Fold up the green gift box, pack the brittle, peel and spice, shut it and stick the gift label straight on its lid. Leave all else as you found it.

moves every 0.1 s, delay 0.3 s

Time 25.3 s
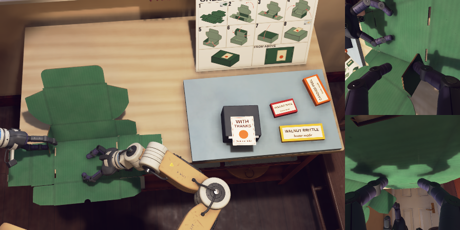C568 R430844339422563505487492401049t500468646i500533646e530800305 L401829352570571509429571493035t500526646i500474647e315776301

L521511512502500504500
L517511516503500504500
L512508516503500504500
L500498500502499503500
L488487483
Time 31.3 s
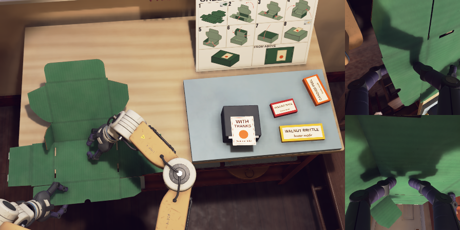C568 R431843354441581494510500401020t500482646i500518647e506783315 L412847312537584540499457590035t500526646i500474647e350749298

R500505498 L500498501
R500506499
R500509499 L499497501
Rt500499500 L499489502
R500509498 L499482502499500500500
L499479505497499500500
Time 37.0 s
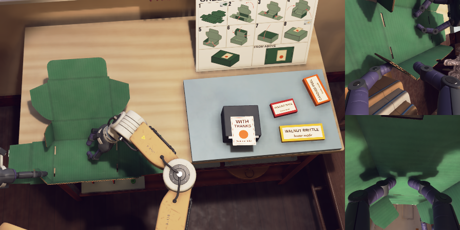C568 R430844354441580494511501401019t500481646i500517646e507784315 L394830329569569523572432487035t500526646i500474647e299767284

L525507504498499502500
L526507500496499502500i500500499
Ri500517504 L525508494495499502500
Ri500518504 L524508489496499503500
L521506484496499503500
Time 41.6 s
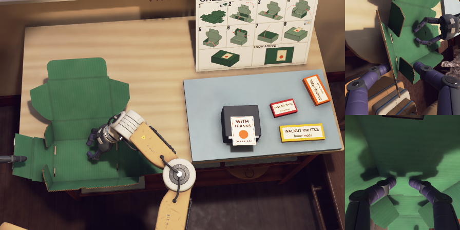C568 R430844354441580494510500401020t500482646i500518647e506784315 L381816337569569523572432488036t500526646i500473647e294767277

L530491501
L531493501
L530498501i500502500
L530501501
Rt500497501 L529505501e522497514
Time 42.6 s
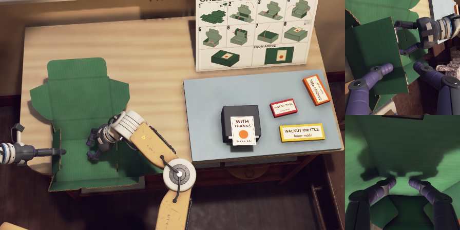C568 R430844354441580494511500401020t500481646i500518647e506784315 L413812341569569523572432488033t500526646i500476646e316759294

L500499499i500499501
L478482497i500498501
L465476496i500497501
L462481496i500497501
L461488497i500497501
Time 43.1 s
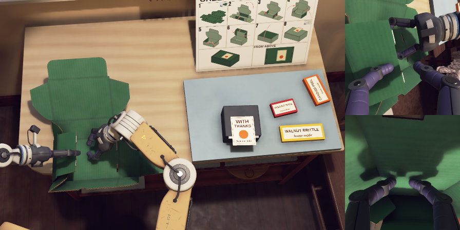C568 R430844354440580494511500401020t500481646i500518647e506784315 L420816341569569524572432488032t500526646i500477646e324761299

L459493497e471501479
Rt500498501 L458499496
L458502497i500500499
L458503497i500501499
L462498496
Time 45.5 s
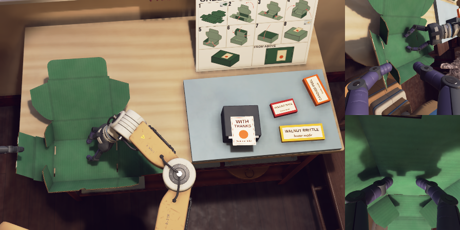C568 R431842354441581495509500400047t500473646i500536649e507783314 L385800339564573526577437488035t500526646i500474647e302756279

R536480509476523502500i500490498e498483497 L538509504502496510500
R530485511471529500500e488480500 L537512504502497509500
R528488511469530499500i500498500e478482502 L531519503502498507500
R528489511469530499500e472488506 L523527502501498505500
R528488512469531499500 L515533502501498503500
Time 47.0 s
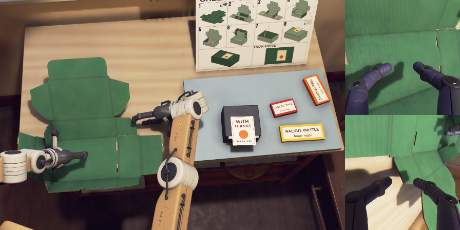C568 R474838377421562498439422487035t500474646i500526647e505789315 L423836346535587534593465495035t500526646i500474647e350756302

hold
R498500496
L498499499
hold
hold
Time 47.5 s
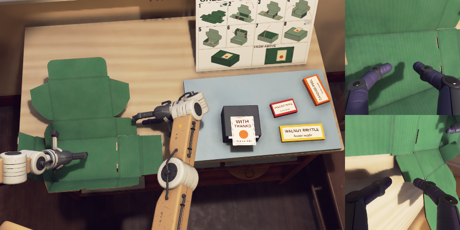C568 R474838377421561499439422487035t500474646i500526647e505789315 L423836346535587535593465495035t500526646i500474647e350756302

hold
R493499497 L499507499
R487500497e498500500 L499514499e504508505
R484500496e501497500 L499515499e504508505
R485499495e500497500 L499511499500500500500
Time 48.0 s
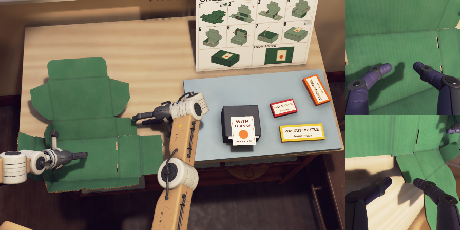C568 R474838377421561500439422487035t500474646i500526647e505789315 L422836346535587535593465495035t500526646i500474647e349756302

R485498495 L499508499
R486497494 L500508499
R490490489500501500500 L501507498
R495482485 Li500494503
R495480481499500499500e513488496 Li500491504
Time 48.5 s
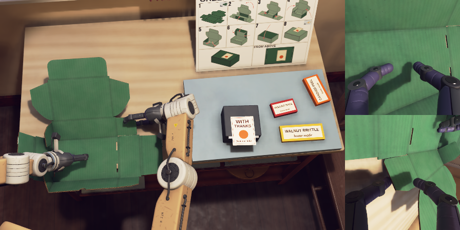C568 R466839376421561500439422486035t500474646i500526647e505787315 L422842346535587535594465495031t500526646i500478645e350759304

R492481477498499498500e518492494 Li500489505
R489483475497499497500e521499494 Li500488505
R486485475496499495500e521502493 L500504498i500486505
R483490477495500494500t500502499e517502494 Li500485505
R479494479495500494500e507500497 Li500484505
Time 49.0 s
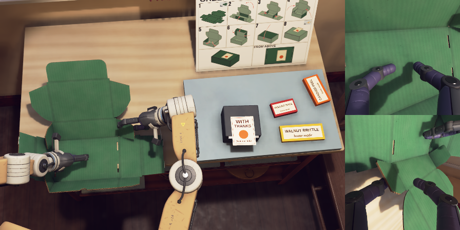C568 R462831368422563499438423488037t500473646i500526647e511782313 L422843346534587535594465495028t500526646i500481644e350759304

R476499483497500494500t500502500 Li500482506
R474503488499500495500t500502500e497500502 Li500481506
R473506492501499496500e493500504 Li500480506
R474508497502499496500e489498504 Li500479505
R474511502503500496500e486497505 Li500478505
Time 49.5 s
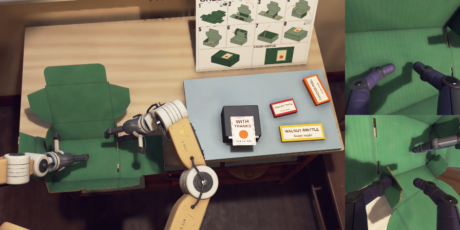C568 R452828358430571496429430494035t500474646i500526647e519784310 L422843346535587535594465495029t500526646i500480644e350759304

R477512506503501496500e483497506 Li500477505
R480511511503501496500t500499500 Li500475505
R485509512503500496500 Li500475505
R501495499 Li500474505
R517481484 Li500472505
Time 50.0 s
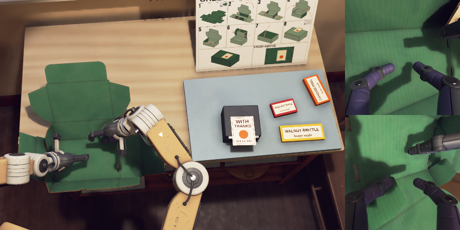C568 R439834359436577498423436491034t500475646i500526647e514782312 L422843346535587535594465495030t500526646i500480645e351759304

R527473482e531486488 Li500471504
R529471484e527480485 Li500470504
R531475483499500502500e529484482 Li500470504
R532481478497500504500e532493480 Li500470504
R535486472495499506500 Li500469504
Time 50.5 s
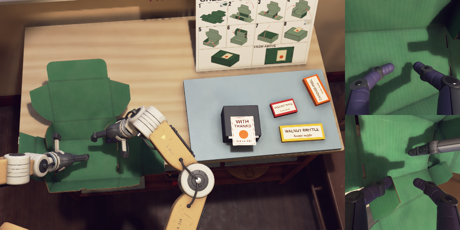C568 R445828356438579501422439489035t500474646i500526647e517779311 L423842346535587535593465495031t500526646i500478646e351759304

R535491466494499507500 Li500468503
R527496459495499506500 Li500467503
R518499454497499504500 Li500467503
R511500451 Li500467503
R507503451 Li500466503
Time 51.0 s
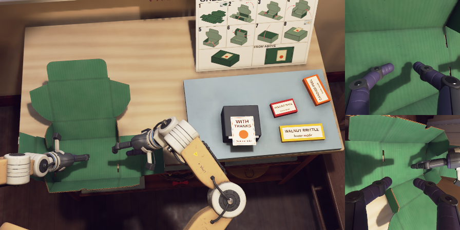C568 R464820342431572496428431493035t500474646i500526647e537777298 L423842346535587535593465495032t500526646i500478646e351759304

R505510457
R503520464
R499533481 Li500465502
R496539499
R494526513e494507511
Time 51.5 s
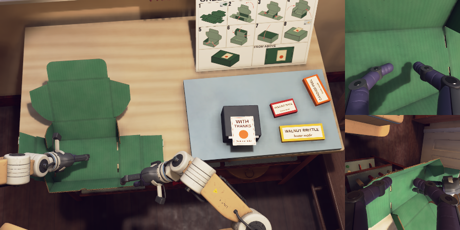C568 R469824317430571495429430494035t500474646i500526647e553785281 L423842346535587535593465494032t500526646i500477646e350759304

R494505521e491497517 Li500465502
R496492523e490494518
R496487523i500499500 Li500465502
R494485522
R491485521i500499500 Li500464502
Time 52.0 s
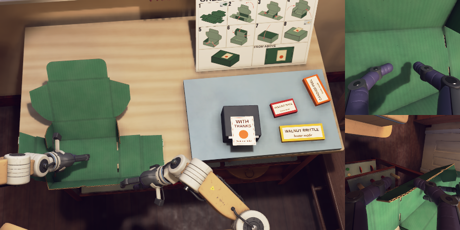C568 R468836321429571493430429494036t500474646i500527647e553789282 L423842346535587535593464494033t500526646i500476646e350759304

R487488521
R484491520
R481495518
R478499515i500501500
R475503510501500499500
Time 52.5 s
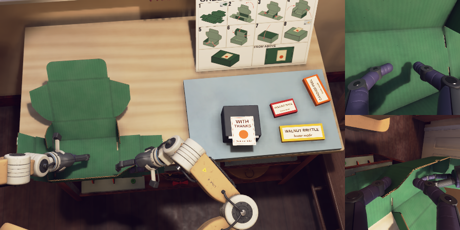C568 R463830333430571493429429494036t500473646i500525646e546785292 L423842346535587535593465494033t500526646i500476646e351759304

R474505505501500498500t500501500
R475506499501501497500
R475507495501501496500 Li500463502
R476509489501500495500
R479510485500500495500
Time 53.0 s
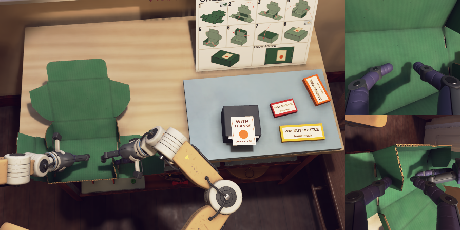C568 R451831339431572494428431494036t500474646i500526647e535785301 L423842346535587535593464494033t500526646i500476646e351759304

R483509481500500496500
R488505482501500496500
R501495501
R515485521
R523478526e500482497
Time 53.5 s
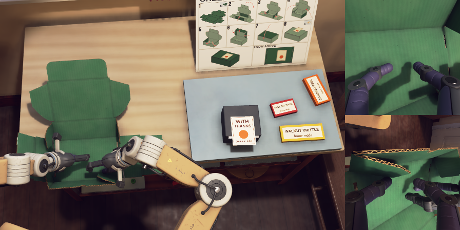C568 R440837332438578495422437493035t500474646i500526647e529786306 L423842346535587535593464494033t500526646i500476646e351759304

R526475521498501500500e502479496
R528480515493506503500 Li500462501
R530490510487512506500
R531499507481518509500
R532504505476522511500
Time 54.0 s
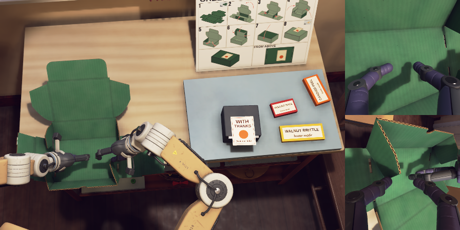C568 R450827342438578494422437496035t500474646i500526647e529779305 L423842346535587535593464494033t500526646i500476646e351759304

R531507503475522511500
R529507503474523511500
R516507503471522509500
R504508504468520508500e498513502 Li500463502
R498509504466519507500e495512505 Li500464502
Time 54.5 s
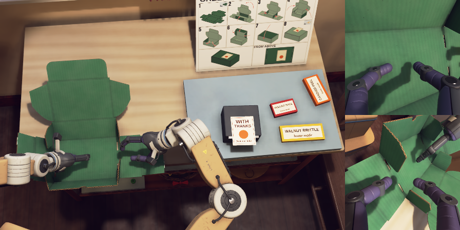C568 R468828345422562491443435550035t500474646i500526647e538786299 L423842346535587535593464494034t500526646i500475646e351759304

R496509504465519507500e495516504
R495509504465519507500
R495508503469517507500
R496505501481511504500
R498501499493504501500 Li500464502
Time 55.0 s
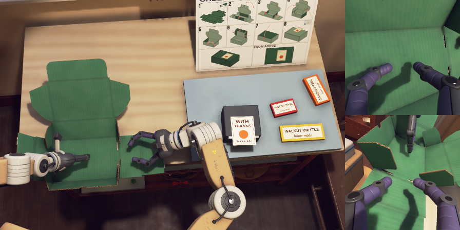C568 R470833348411544490478477595035t500474646i500526647e539794298 L423842346535587535593464494034t500526646i500475646e350759304

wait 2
Li500465502
hold
R499498500
hold
R498498500
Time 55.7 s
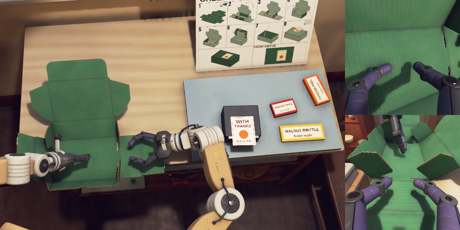C568 R469835349408537492492500600035t500474646i500526647e539801298 L423842346535587535593464494034t500526646i500475646e350759304

hold
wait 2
Rt500496501i500504501 Li500466502
Rt500476503i500523503
Rt500450497i500551497
Rt500441487i500562487
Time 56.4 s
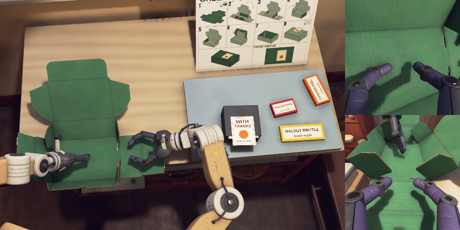C568 R468835350408538492492500600035t500474646i500526647e538800298 L423842346535587535593464494034t500526646i500475646e350759304

Rt500449478i500555479
Li500466503
hold
hold
Rt500496495 Li500466503
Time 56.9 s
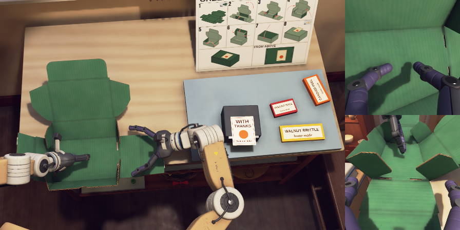C568 R468835350408538492492500600126t500412637i500588639e538800298 L423842346535587535593464494034t500526646i500475646e350759304

Rt500499498
R495507499500496502500
R488520499499490504500t500499499
R483524501499488505500
R482519502500491504500
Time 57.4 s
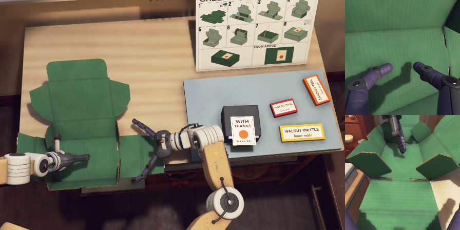C568 R468835350408538492492500600126t500400627i500602629e538800298 L423842346535587535593464494034t500526646i500476646e350759304

R482512499501494502500
R482505497
R482501496500501500500
R482500494500504500500
R483500492499507500500e522526483
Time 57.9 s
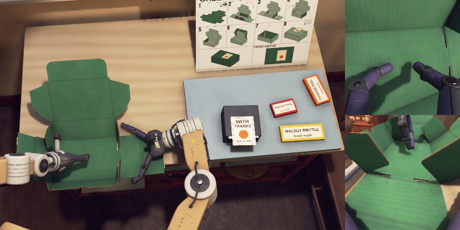C568 R461845350408531476475500597126t500399626i500602629e521799310 L423842346535587535593464494033t500526646i500476646e351759304

R484499494500512499500
R489497498501513499500i500497501 Li500465502
hold
R498497499i500497502
hold
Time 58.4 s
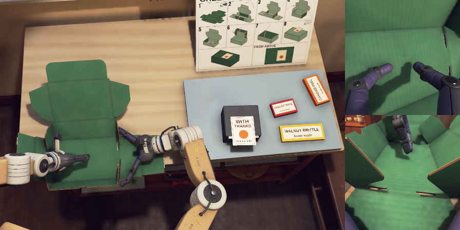C568 R451846347406531486485501599126t500399626i500605626e529811303 L423842346535587535593465494033t500526646i500476646e351759304

Ri500501499
R499497498t500508506i500486509
R500495498t500517511i500471516
R501493498t500525514i500458519 Li500464502
R500493498500500500500
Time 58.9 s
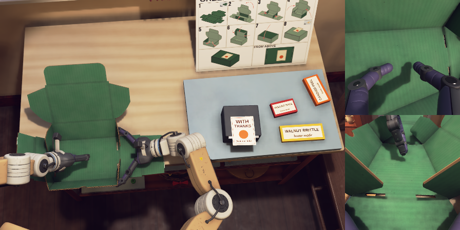C568 R451845348405531492492500600126t500399626i500601629e532815299 L423842346535587535593464494033t500526646i500476646e350759304

R499494498t500525511i500462510 Li500465502
R499493498t500518509i500473507
R499491498t500520510i500474508 Li500466502
R500490499t500514508i500484507
R501490499t500511506i500489505
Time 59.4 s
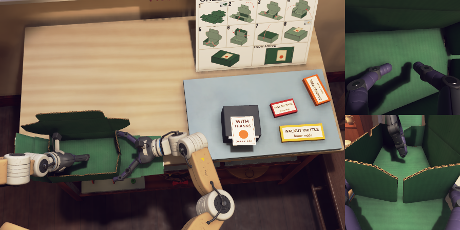C568 R452843348405531492492500600126t500416638i500577643e533814299 L423842346535587535593465494035t500526646i500475646e350759304

R501490499t500508504i500491504
R501490499t500506503i500493503 Li500466503
R501491499t500504503i500495503
R501494499t500503502i500496502
R500497499t500502501i500497502 L498509499i500469503
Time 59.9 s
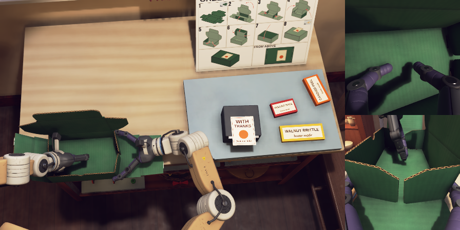C568 R452840347405531492491500600126t500417640i500580642e534813299 L423842346534587535594465495035t500526646i500474646e351759304

hold
Rt500501501i500497502 Li500470503
Rt500501501
Rt500501500i500499500 L497504499t500508500i500462500
Rt500501500i500500499 L496495499499501500500i500461500
Rt500499498i500502498 L492481499499502499500t500506500i500461499
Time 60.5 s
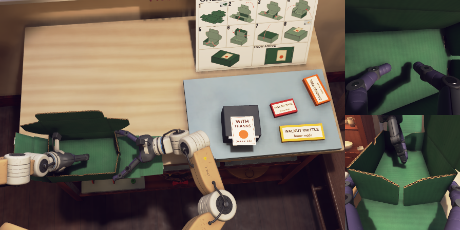C568 R453838347405531492492500600126t500416641i500581642e534812299 L423842346534587535594465495036t500526646i500473646e351759304

Rt500497497i500504497 L488466497500502497500
Rt500492494i500509494 L488453495500502495500i500502499
Rt500492494i500508494 L487448494500501496500i500524501
Ri500506495 L485451495500501496500i500528501
Rt500497498i500503497 L480453495501502495500i500521500
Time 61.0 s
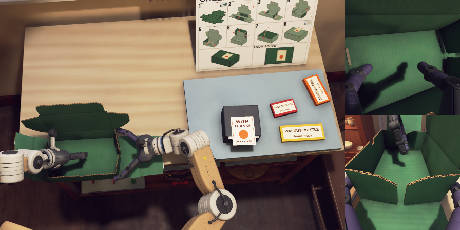C568 R453838348405531492492500600126t500413638i500585640e535812298 L420834346536587534593464493080t500533646i500437647e346755301

Rt500504502i500496502 L469464497501503493500e461494483
Rt500510506i500490506 L457477500502504492500e448505483
Rt500514509i500484509 L449488501503504491500e442516482
Rt500513508i500482509 L448492501503504491500
Rt500507504i500488506 L448493502502504491500
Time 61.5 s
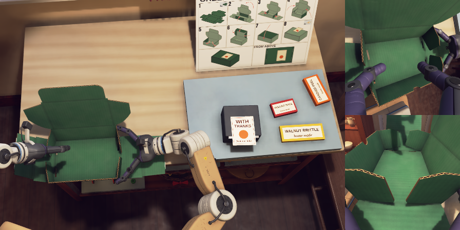C568 R453838347405531492492500600126t500404632i500592634e535812298 L410809344546582534589455489052t500534646i500465647e329746291

Rt500505503i500493503 L449495502502504490500
Rt500502502i500499501 L450505504502505489500
Rt500501501i500501500 L454519508502506487500
Ri500502500 L463530511501506486500
L472538512501506487500
